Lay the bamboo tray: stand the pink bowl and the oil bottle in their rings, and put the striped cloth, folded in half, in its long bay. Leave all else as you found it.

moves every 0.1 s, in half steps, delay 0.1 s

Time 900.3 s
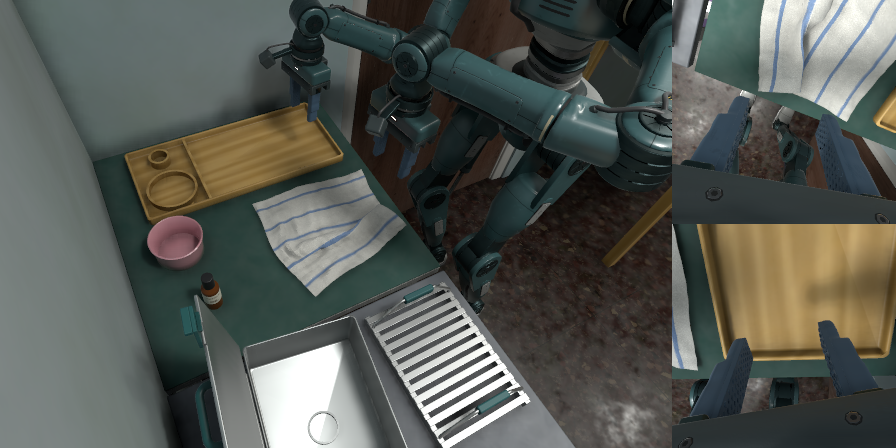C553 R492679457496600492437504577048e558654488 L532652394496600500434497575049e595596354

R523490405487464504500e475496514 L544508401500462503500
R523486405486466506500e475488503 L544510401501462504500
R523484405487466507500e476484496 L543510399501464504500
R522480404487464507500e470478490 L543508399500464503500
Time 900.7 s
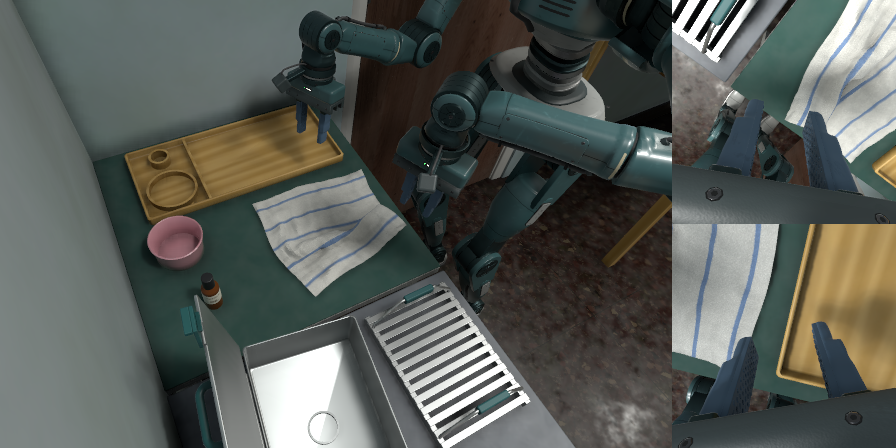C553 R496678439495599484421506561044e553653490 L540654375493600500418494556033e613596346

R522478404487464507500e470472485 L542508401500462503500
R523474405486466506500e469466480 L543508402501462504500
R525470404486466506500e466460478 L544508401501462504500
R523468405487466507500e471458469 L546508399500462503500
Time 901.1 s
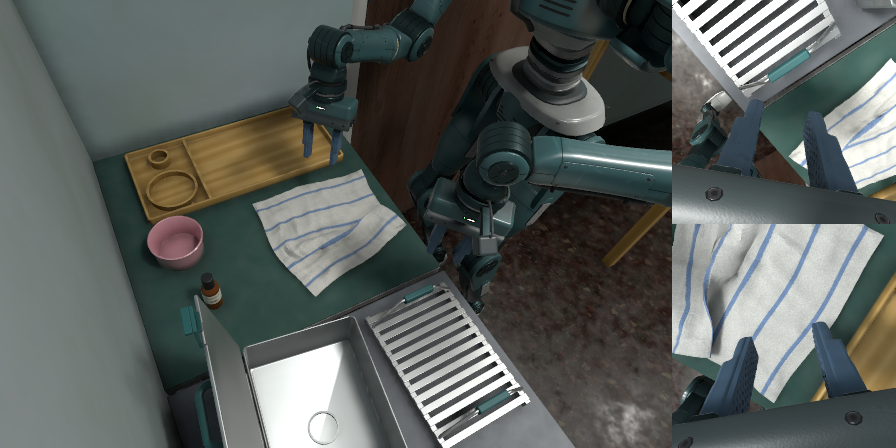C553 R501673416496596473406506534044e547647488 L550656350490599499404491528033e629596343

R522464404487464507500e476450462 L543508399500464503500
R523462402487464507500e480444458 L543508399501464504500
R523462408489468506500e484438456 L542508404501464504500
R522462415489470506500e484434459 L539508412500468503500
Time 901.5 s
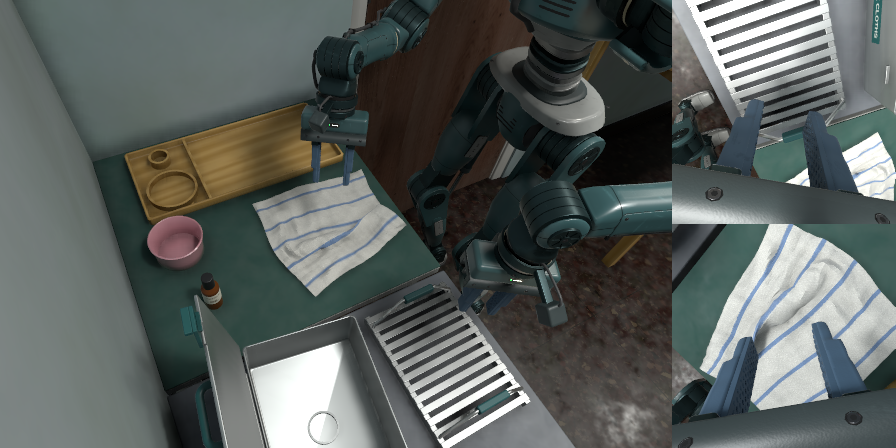C553 R506666395500593464400503508044e541636480 L560658328488599497401488500033e640596343

R516468435490476504500e486442469 L531506432500476503500
R510478456493484504500e493460479 L521504453500484503500
R505486475496492501500 L511502474500490500500
hold
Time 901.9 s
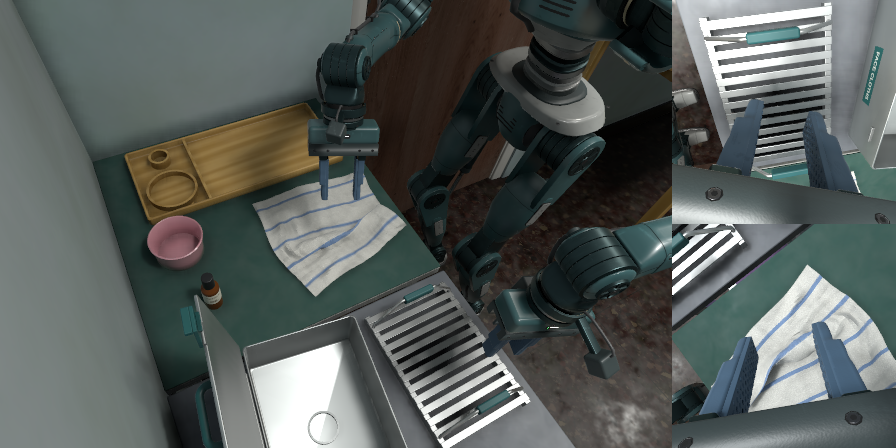C553 R510660383503591459400500493044e539625472 L566659315486599496402486484033e644595343

hold
hold
hold
B500501497
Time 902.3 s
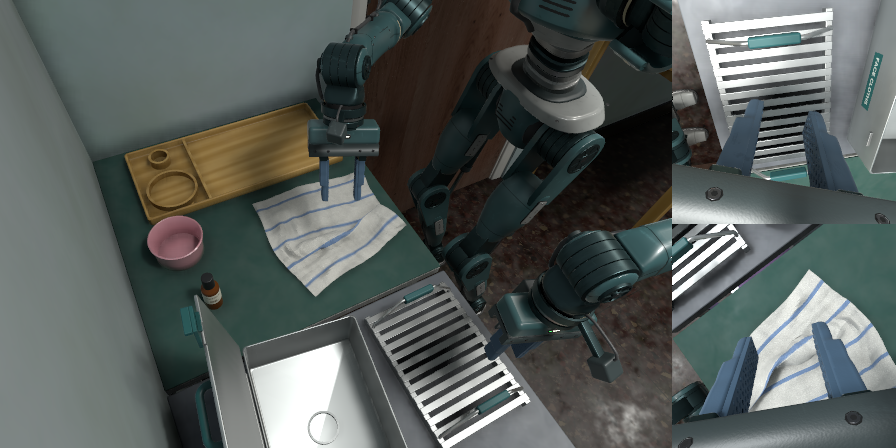C553 R510659382503591459400500492044e539623472 L566659315487599495402486483033e644596343

B501504490
B502507479
B504511468
B505514458
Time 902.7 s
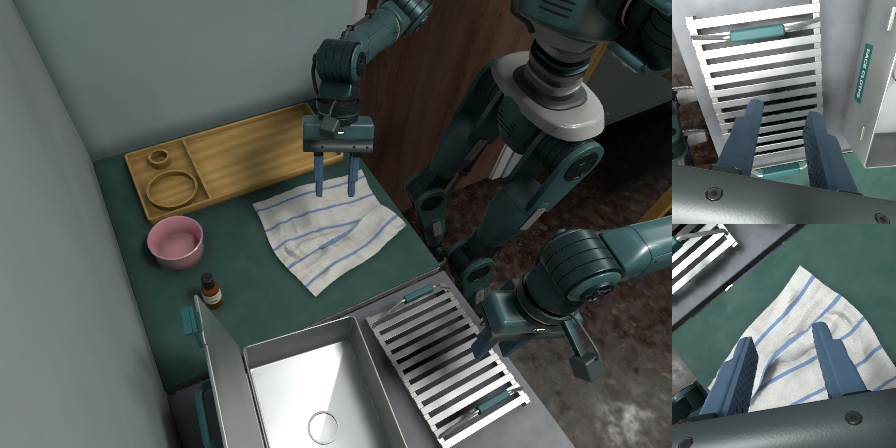C553 R506659385501591459400500497044e539623473 L559659315487599496402486487033e640596341

B506517450
B506519442
B507522435
B509524429
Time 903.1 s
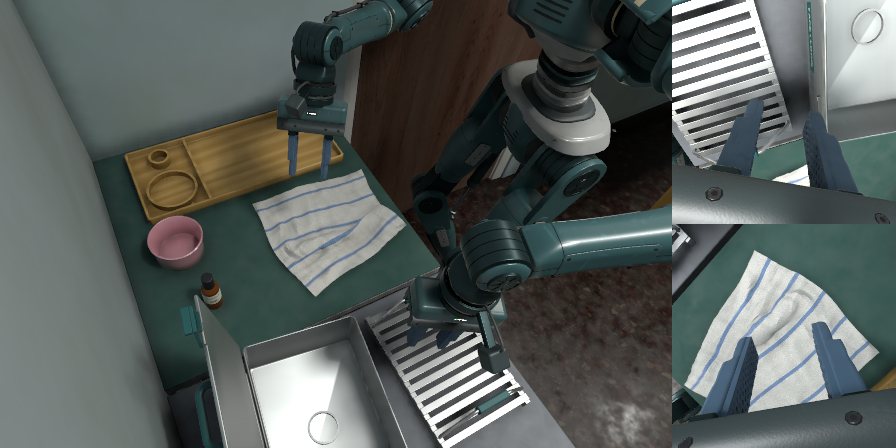C553 R495659395496591459401500510044e540623478 L539659318486599498401486500033e620596332

B510525425
B510525422
B509526420
B509526420
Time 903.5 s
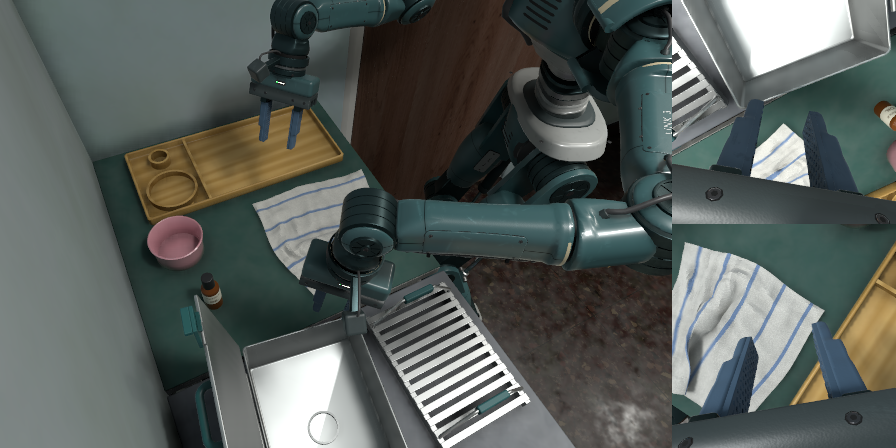C553 R480660414487591461405500532044e542623485 L506659329486599501404486523033e588596325

B509526422
B510525425
B509524429
B508522434
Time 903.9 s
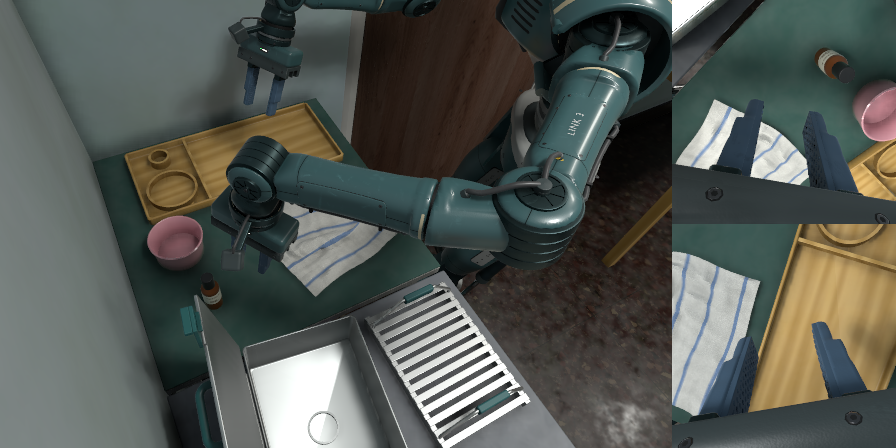C553 R469659440477591466417500556044e547623491 L471659352487599504413487547033e554596325

B507519441
B506517449
B504514458
B503511467
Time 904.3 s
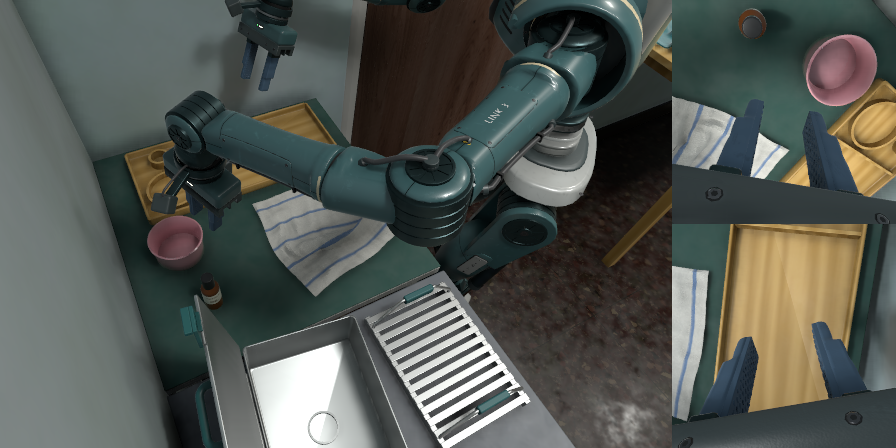C553 R465660458472591470428500569044e551623496 L453659371488599506422487561033e528596331

B502507478
B501504488
hold
hold
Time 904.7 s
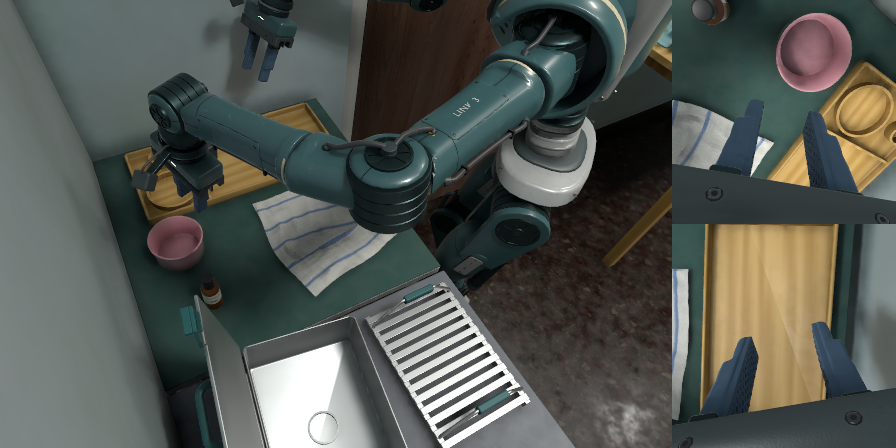C553 R465660464470591472432500573044e553623497 L447659378488599507426487566033e518596335

hold
hold
hold
R500504500 L500504500
R500516500e500516500 L500516500e500516500
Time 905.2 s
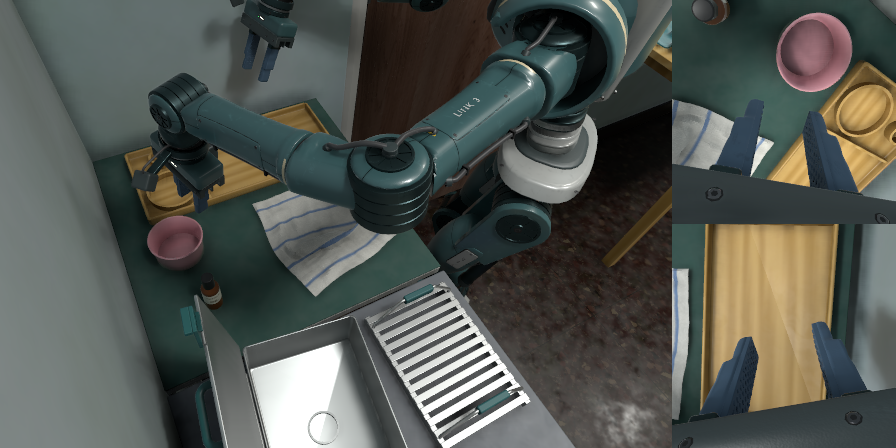C553 R465659464470591472432500573044e553623497 L447659378488599507426486566033e518596335

R500534500e500534500 L500534500e500534500
R500548500e500546500 L500548500e500544500
R500554500e501548499 L500552500e499546501
R500548500e501544499 L500548500e500544500
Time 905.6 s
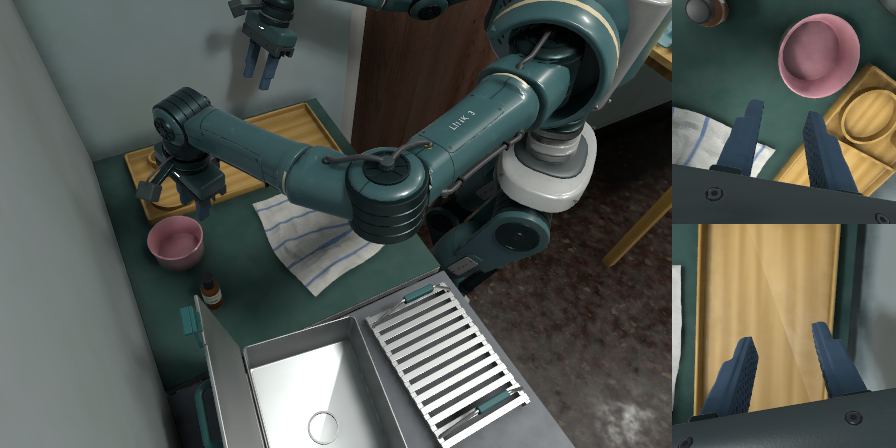C553 R465665464470591472432500573044e553630497 L447664378488599507426486566033e518602335

R500542500e500540500 L500542500e500542500
R500536500e499538501 L500538500e500540500
R500532500e499538501 L500534500e500538500
R500520500e499530501 L500520500e500532500
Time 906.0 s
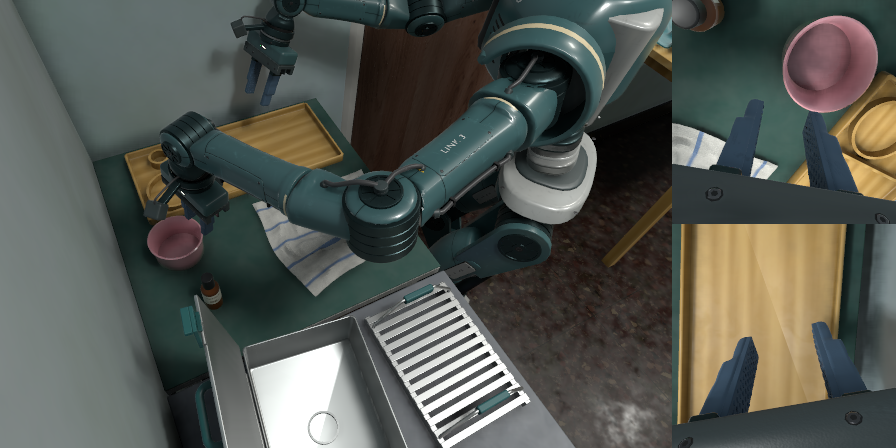C553 R465675464470591472432500573044e554639497 L447675378488599507426486566033e518611335

R500508500
L500500500
hold
hold
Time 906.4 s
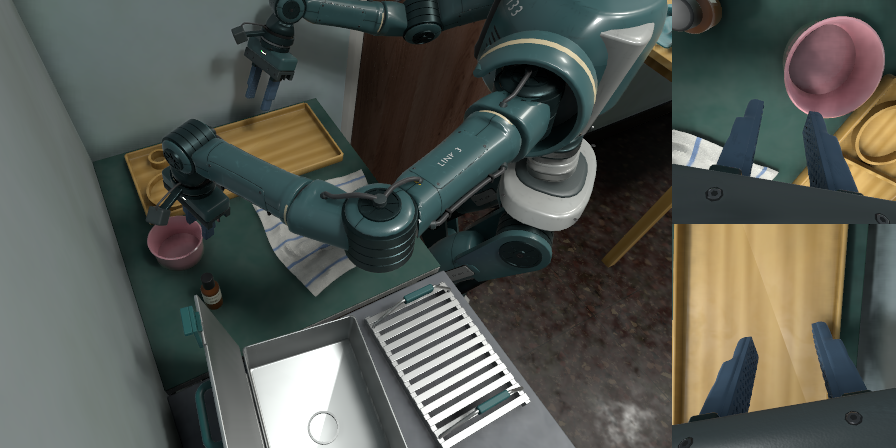C553 R465678464470591472432500573044e553643497 L447678378488599507426486566033e518615335

hold
L496512496
L489526492
L477544486500502500500
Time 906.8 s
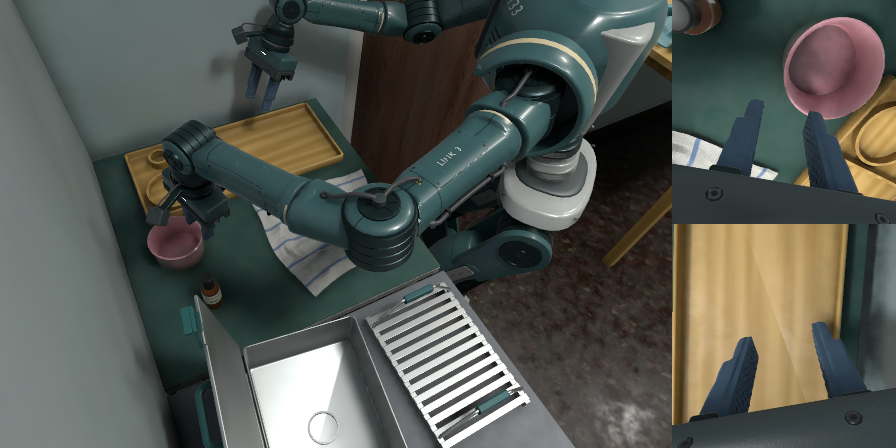C553 R465679464470591472432500573044e553643497 L447678378488599507426486566033e518615335

L470558482
L477560483
L487552490
L493540496
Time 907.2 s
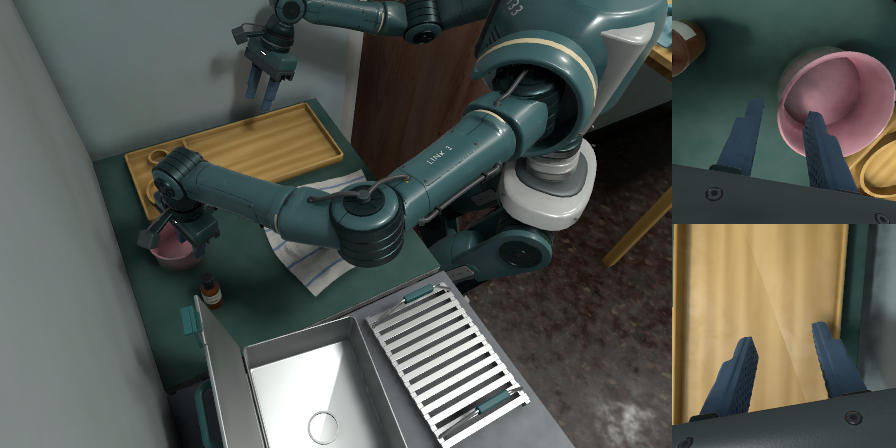C553 R465679464470591472432500573044e553643497 L442690374489599507426487566033e515619339

L499532499
L500518500
hold
hold
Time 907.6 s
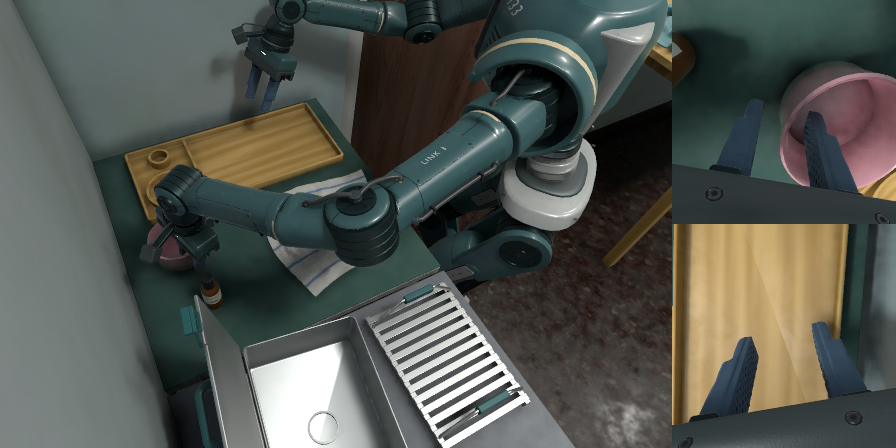C553 R465679464470591472432500573044e553643497 L441697374488599507426487566033e514621340

L500498500500502500468
hold
hold
hold
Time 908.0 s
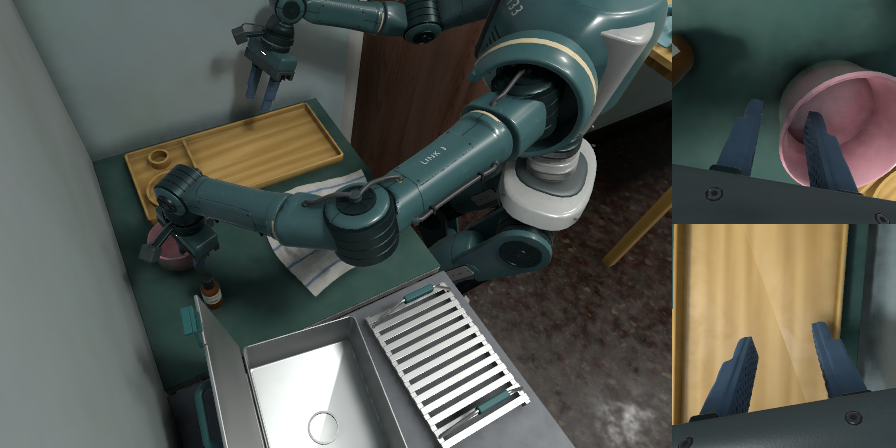C553 R465679464470591472432500573044e553643497 L441697374488599507427486567033e514621340

hold
hold
hold
hold
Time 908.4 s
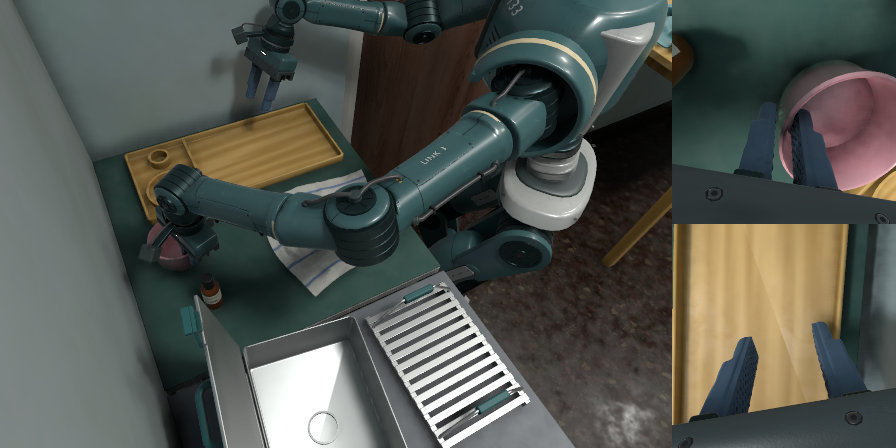C553 R465679464470591472432500573044e553643497 L441697374488599507427486567014e514621340

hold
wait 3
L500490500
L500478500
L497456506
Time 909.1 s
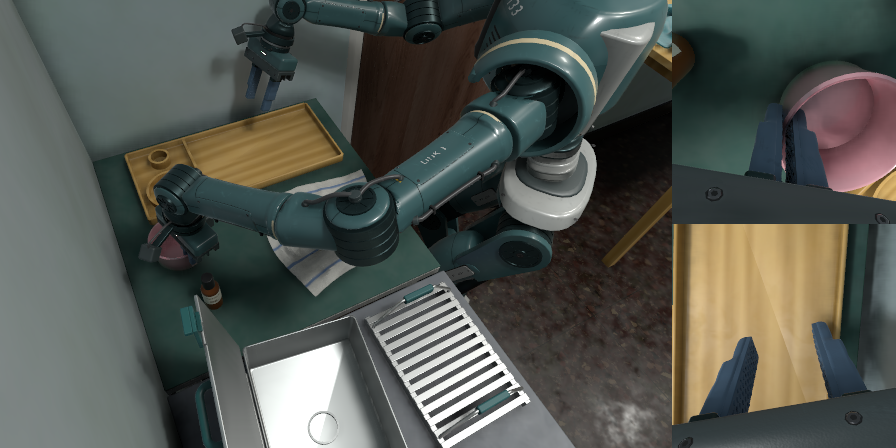C553 R465679464470591472432500573044e553643497 L441696374489599507427487567005e514621340

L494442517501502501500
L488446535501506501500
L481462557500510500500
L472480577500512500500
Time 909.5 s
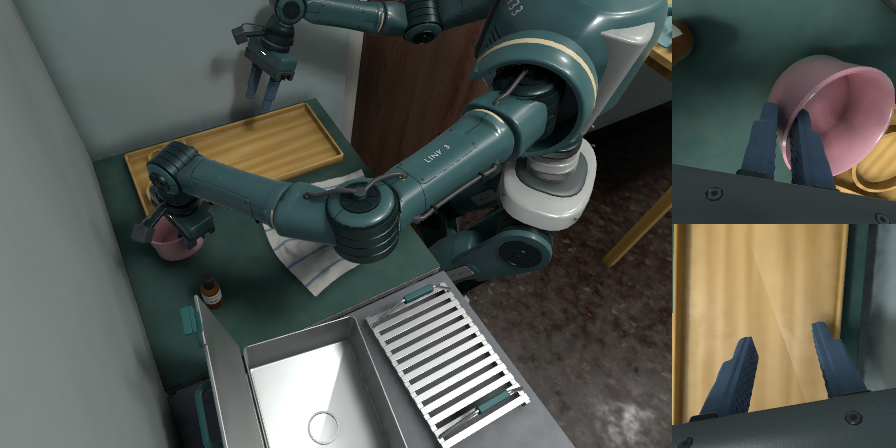C553 R465679464470591472432500573044e553643497 L440687376488599508428486568012e513618340

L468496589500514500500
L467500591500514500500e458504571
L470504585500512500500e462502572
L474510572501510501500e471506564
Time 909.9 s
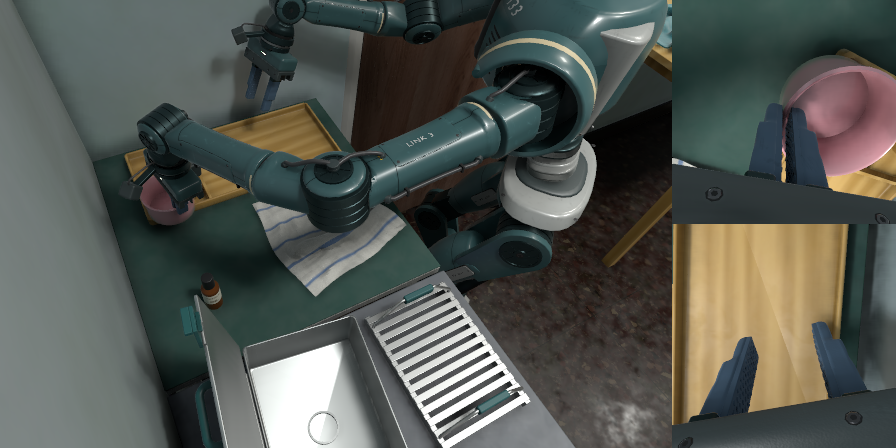C553 R465679464470591472432500573044e553643497 L435684393489599509434487574005e505619354

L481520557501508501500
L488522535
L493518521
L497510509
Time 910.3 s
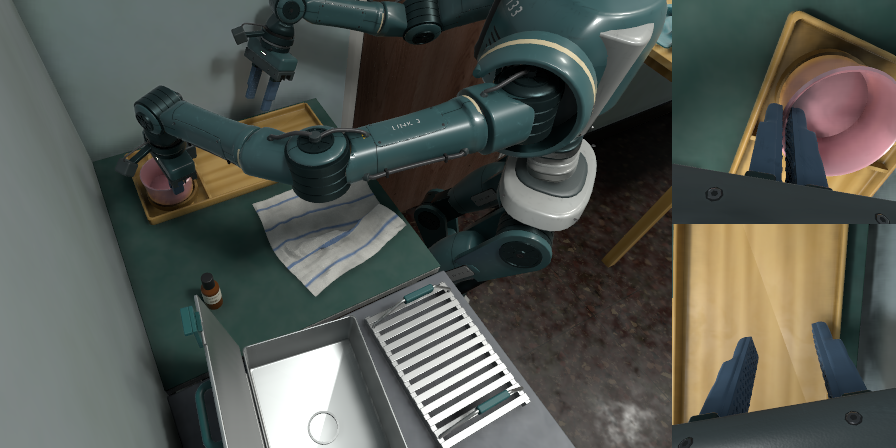C553 R465679464470591472432500573044e553643497 L430687408490599510440486579005e500621366

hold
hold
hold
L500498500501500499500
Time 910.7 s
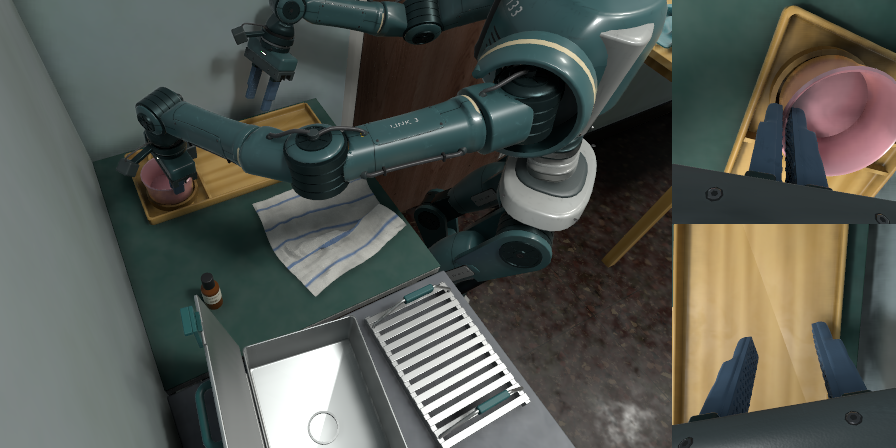C553 R465679464470591472432500573044e553643497 L429689409490599509440486579005e499622367

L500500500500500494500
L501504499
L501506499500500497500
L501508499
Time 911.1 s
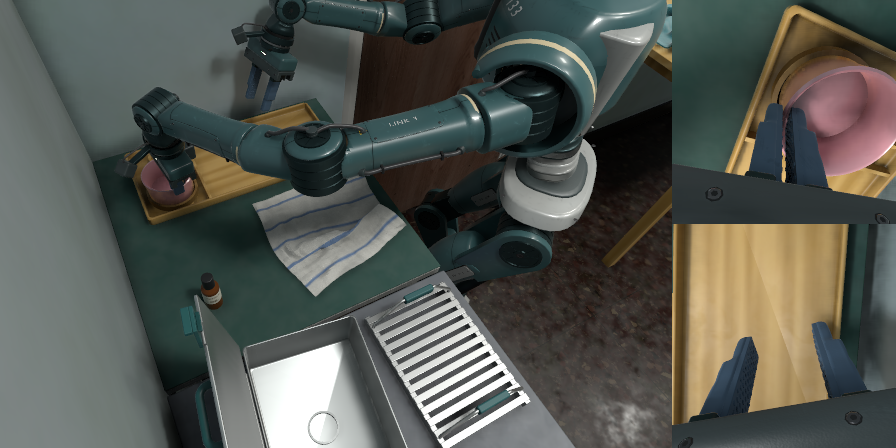C553 R465679464470591472432500573044e553643497 L429689409492599509439488579005e499622369

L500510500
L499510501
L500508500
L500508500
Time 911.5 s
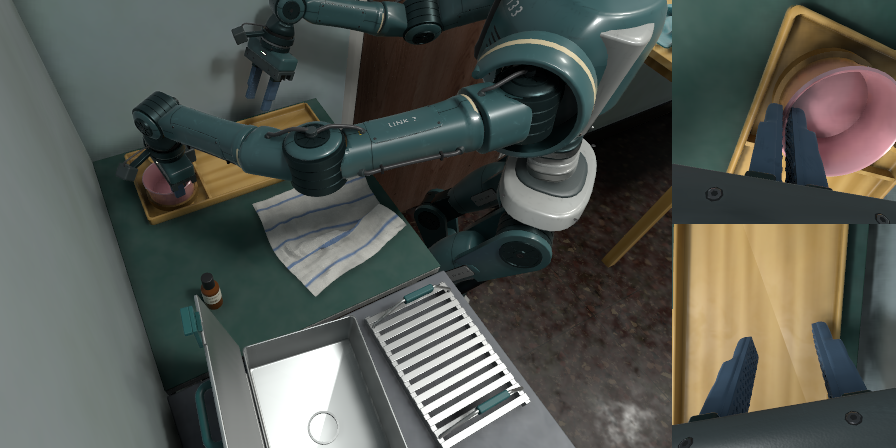C553 R465679464470591472432500573044e553643497 L429691409493599509439488579005e499623370

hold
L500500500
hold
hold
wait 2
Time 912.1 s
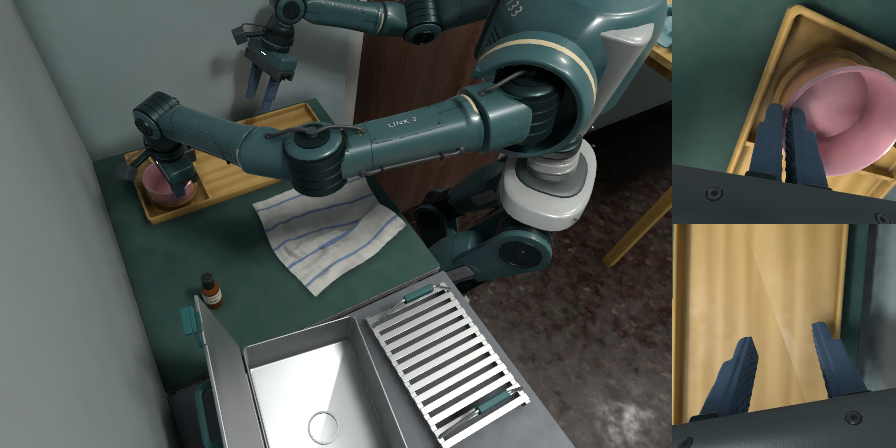C553 R465679464470591472432500573044e553643497 L429691409493599510439488579005e499623369

hold
L500500500500500500519
hold
hold
hold
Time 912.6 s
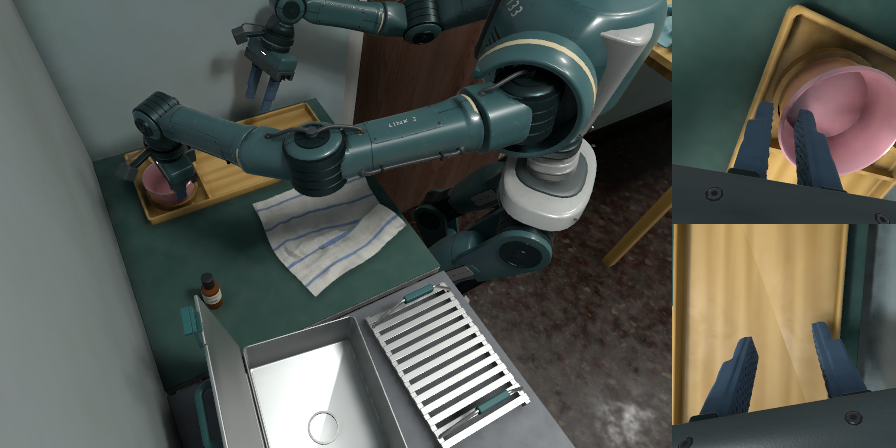C553 R465679464470591472432500573044e553643497 L429691409493599510439488579023e499623369

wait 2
L501490499
L501476496
L504452493
L510436487497498500532
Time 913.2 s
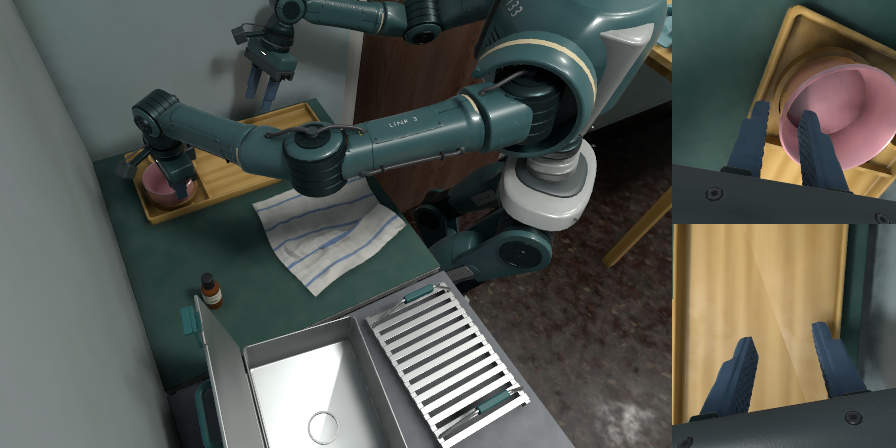C553 R465679464470591472432500573044e553643497 L429689409493599509439488579024e499622368

L520440472493496504500
L532456456487492507500
L546480436482488510500
L555500422477486511500
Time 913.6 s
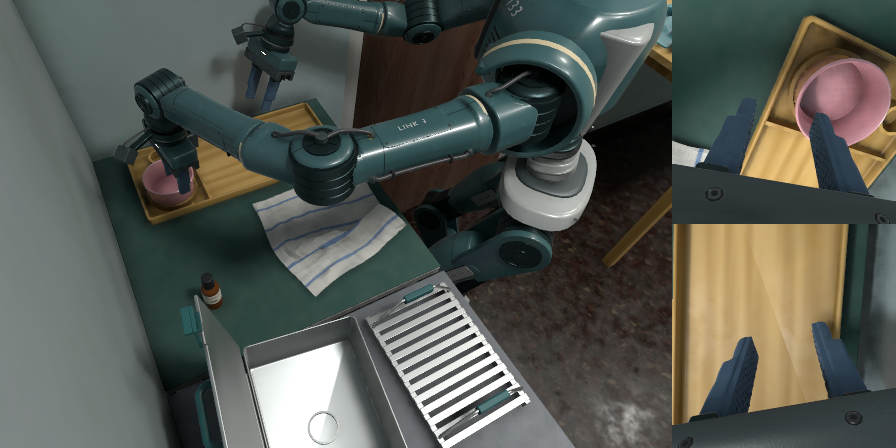C553 R465679464470591472432500573044e553643497 L433678404490599506438489578043e502616359

L557508416477484514500
L560510416477482514500
L563510416475482514500
L562510418473484513500
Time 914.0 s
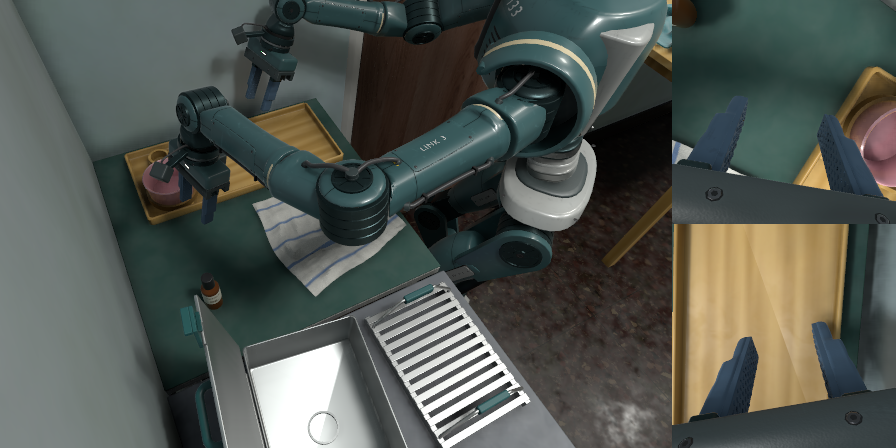C553 R465679464470591472432500573044e553643497 L446677385480597486429495570056e512615342

L555508425477486511500
L548508435482488510500
L535504453487490507500
L521502470490494504500
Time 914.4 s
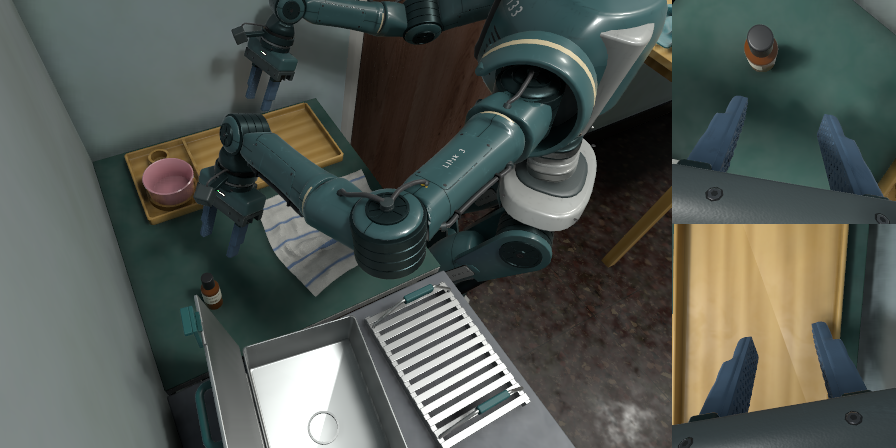C553 R465679464470591472432500573044e553643497 L456679370474591469422499563056e522614331

L510502487
hold
hold
hold
L494510492
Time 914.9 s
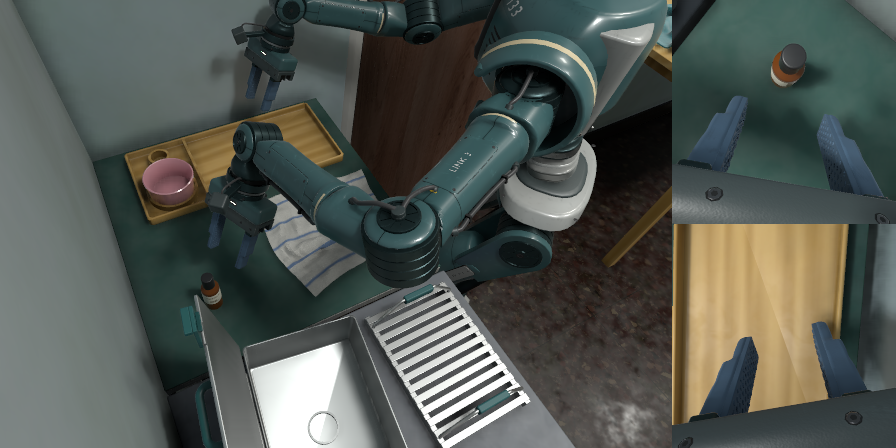C553 R465679464470591472432500573044e553643497 L461680364472588463420500560056e524614329

L489522483
L479540470
L473552462
L474554463
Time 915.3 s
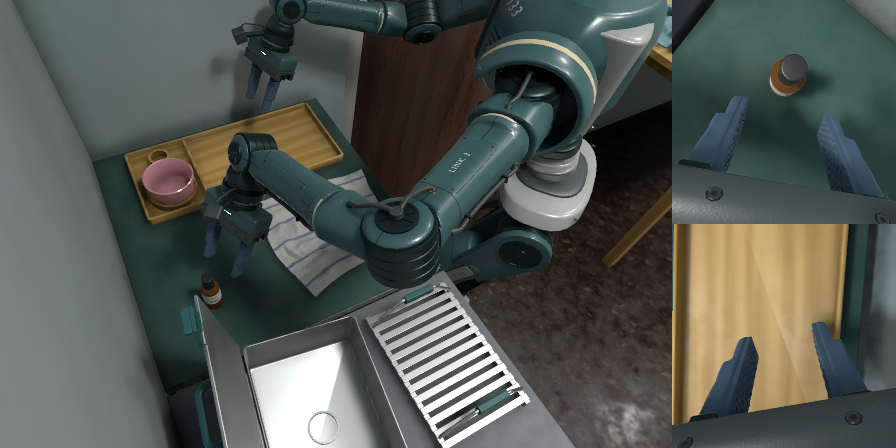C553 R465679464470591472432500573044e553643497 L458685361472589463420500560056e524615329

L479546470
L484536479
L490528487
L496514493
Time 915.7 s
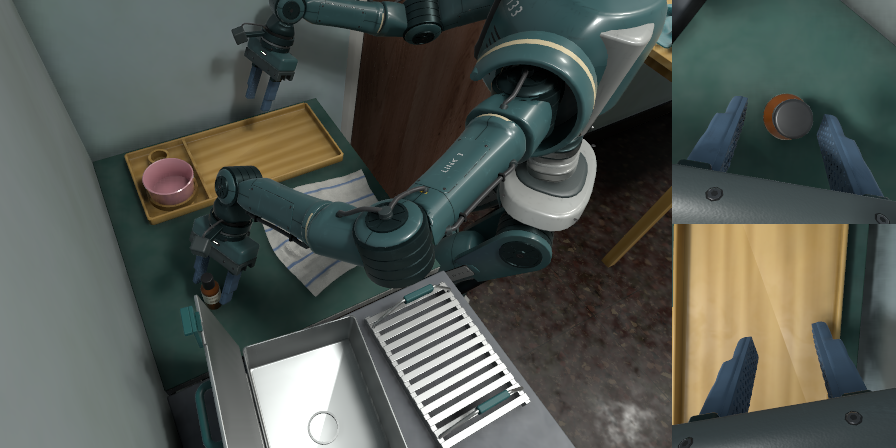C553 R465679464470591472432500573044e553643497 L453695354472589463420501560056e522617331

L499504499
L500500500
L500500500500498500460
L500500500500498500460
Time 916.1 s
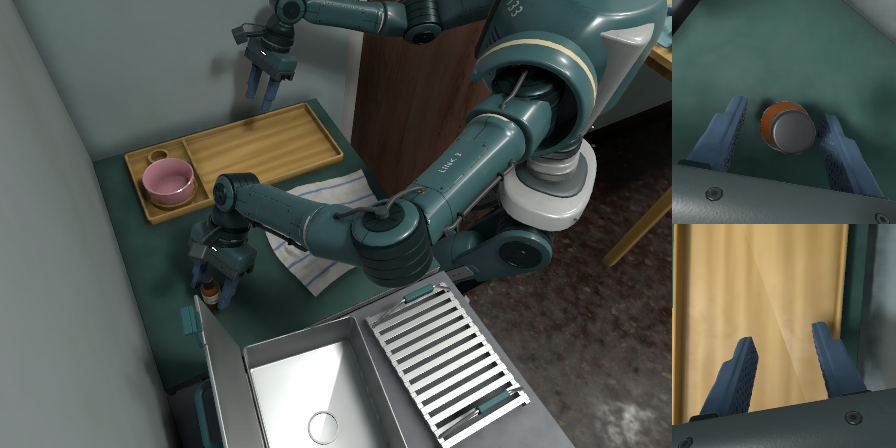C553 R465679464470591472432500573044e553643497 L452697353472588463420500560056e522617331

L500500500500500500460
L500500500500500500460
hold
hold
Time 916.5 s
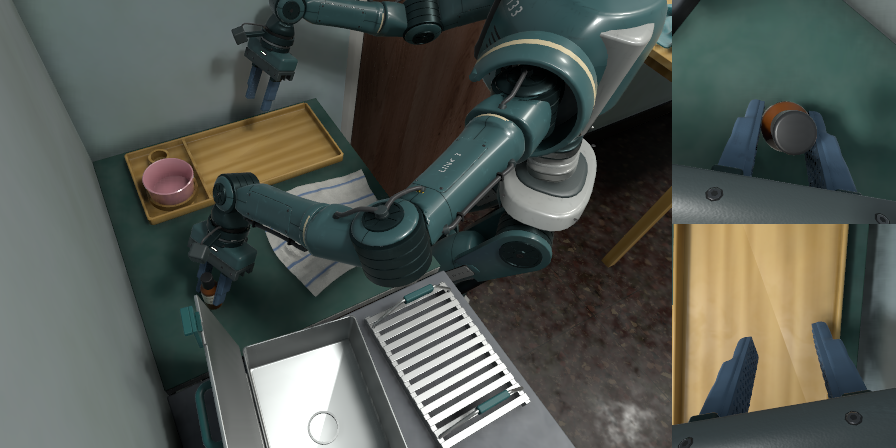C553 R465679464470591472432500573044e553643497 L452697353472588462420500560031e522618331

hold
hold
L500486500
L500468500
L497442506500502500500
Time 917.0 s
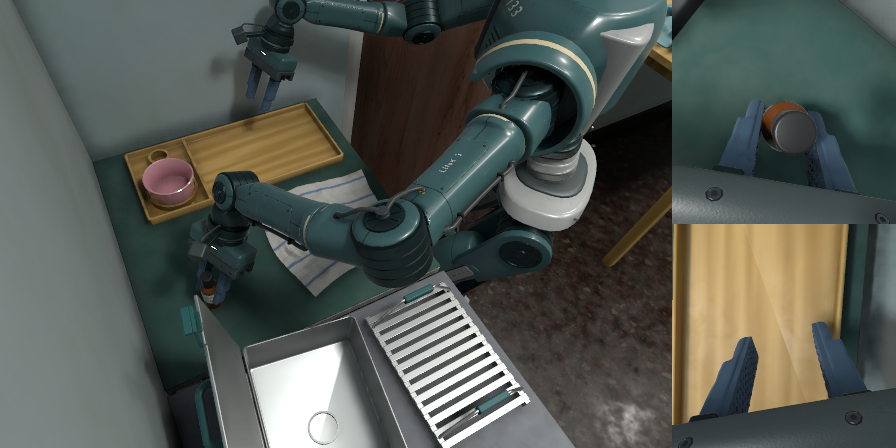C553 R465679464470591472432500573044e553643497 L452696353473588462420500560031e522617331

L493422516500506500500
L479424538500514500500
L468440561500522500500e476488519
L455464582500530500500e459490536
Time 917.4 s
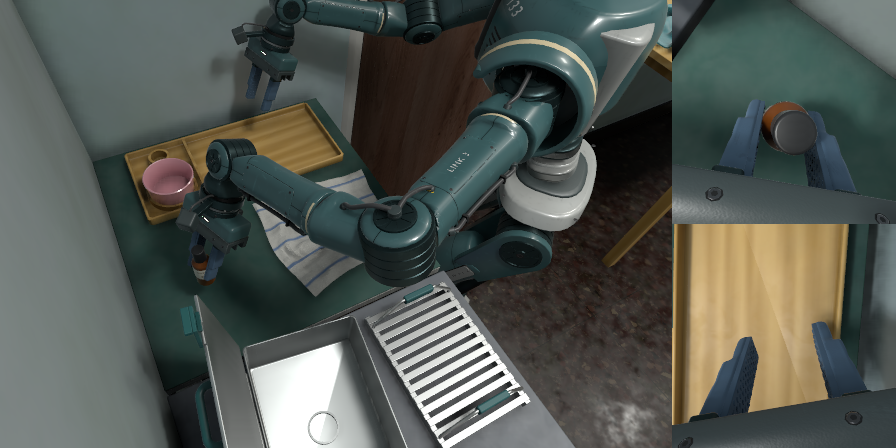C553 R465679464470591472432500573044e553643497 L450680359470589465424500565031e523615330

L450484594500536500500
L447498599500538500500
L448500601500538500500
L450500599500540500500
